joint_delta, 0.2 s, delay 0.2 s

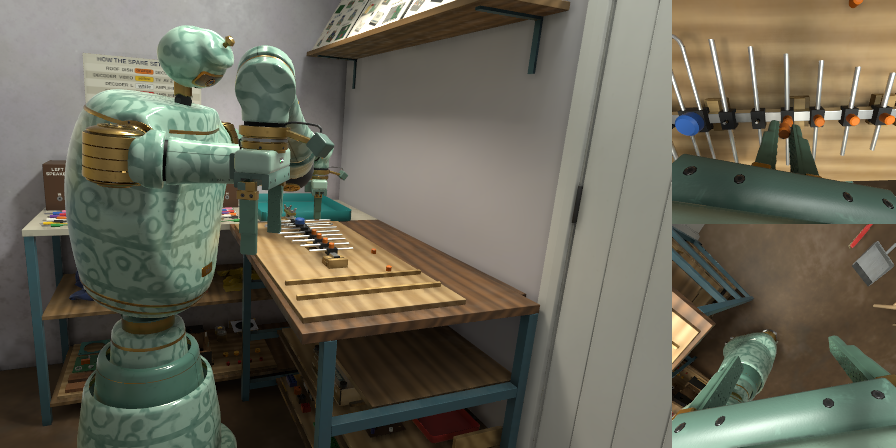R joints 97 -24 60 114 9 163 16, 412 -390 271, 0 0 -100, 0 -100 0, 110. L joints 123 100 -113 126 121 -110 77, 341 451 122, 1 -1 -100, 27 -96 1, 15. Torso joints 252. Base. Camera 597 -1003 440, -13 97 -23, 99 14 6

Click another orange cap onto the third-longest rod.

R499500499500501500500500 L487567501484472498422485 B500500500
